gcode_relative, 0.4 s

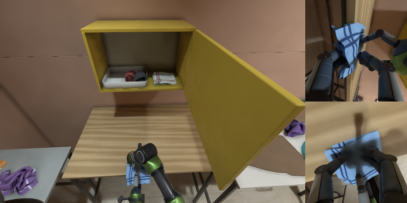R 467 138 799, 19 -5 -98, -2 -100 4, 31, tips 0 -25 145, 12 23 147, -12 24 146. L 407 135 793, 94 17 -29, 28 4 96, 24, tips 0 21 145, 12 -20 147, -12 -20 147. Base. Head 7 39. Camera 116 12 1576, 77 10 -63, 13 -99 0

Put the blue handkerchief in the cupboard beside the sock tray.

T1 G91 G1 X0.0 Y0.0 Z0.0 A0.0 B0.0 C0.0 S31.7
T2 G91 G1 X-0.8 Y-0.1 Z-1.2 A-0.2 B0.7 C0.0 S12.4
T2 M100 (thumb) 0.0 -4.0 0.0
T2 M100 (index) 0.0 5.0 -1.0
T2 M100 (middle) 0.0 4.7 -1.0
